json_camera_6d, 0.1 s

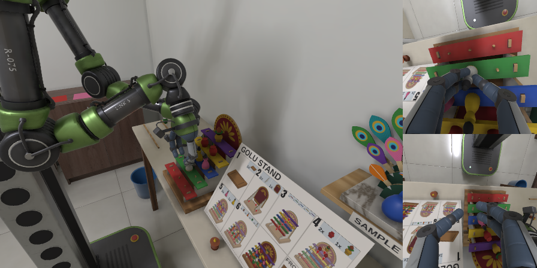R -56 66 636, -10 78 62, -60 -54 59, 23, tips 0 -20 146, 12 19 146, -12 20 147. L -52 109 856, 5 93 37, -22 -35 91, 3, tips 0 11 146, 12 -8 147, -12 -9 147. Base. Camera 666, -1 -86 -51
{"right": {"position": [-0.056, 0.066, 0.636], "rotation": [-0.791, 0.316, -0.523, -0.604, -0.538, 0.588], "gripper": 0.023, "thumb": [0.000, -0.020, 0.146], "index": [0.012, 0.019, 0.146], "middle": [-0.012, 0.020, 0.147]}, "left": {"position": [-0.052, 0.109, 0.856], "rotation": [-0.973, 0.129, -0.191, -0.224, -0.351, 0.909], "gripper": 0.003, "thumb": [0.000, 0.011, 0.146], "index": [0.012, -0.008, 0.147], "middle": [-0.012, -0.009, 0.147]}, "base": [0.000, 0.000, 0.000]}

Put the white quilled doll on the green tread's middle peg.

{"right": {"position": [-0.056, 0.066, 0.636], "rotation": [-0.791, 0.316, -0.523, -0.604, -0.538, 0.588], "gripper": 0.023, "thumb": [0.000, -0.020, 0.146], "index": [0.012, 0.019, 0.146], "middle": [-0.012, 0.020, 0.146]}, "left": {"position": [-0.053, 0.111, 0.858], "rotation": [-0.973, 0.128, -0.191, -0.225, -0.353, 0.908], "gripper": 0.000, "thumb": [0.000, 0.007, 0.144], "index": [0.012, -0.004, 0.146], "middle": [-0.012, -0.005, 0.145]}, "base": [0.000, 0.000, 0.000]}
